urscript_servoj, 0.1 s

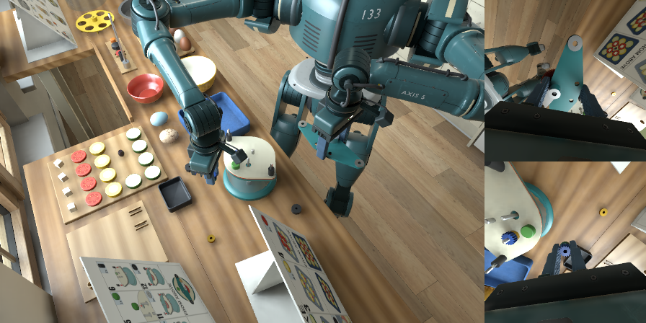R joints 101 40 -109 95 -82 77 -43, 488 -191 127, -1 0 -100, 99 10 -1, 19. L joints 101 28 -85 110 102 -97 149, 383 65 242, 0 1 -100, 91 -41 -1, 59. Torso joints 444. Base. Camera 921 92 869, -54 -25 -80, -38 92 -3
servoj([1.7606, 0.6919, -1.9101, 1.6577, -1.4374, 1.3511, -0.7480]) # right
rq_move(211) # right
servoj([1.7543, 0.4894, -1.4796, 1.9187, 1.7882, -1.6868, 2.5959]) # left
rq_move(119) # left
set_torso([0.444])
set_base([0.000, 0.000, 0.0000])

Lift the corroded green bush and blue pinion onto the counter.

servoj([1.6683, 0.6700, -1.9566, 1.5838, -1.4977, 1.2500, -0.7877]) # right
rq_move(216) # right
servoj([1.7559, 0.4895, -1.4780, 1.9183, 1.7910, -1.6888, 2.5960]) # left
rq_move(130) # left
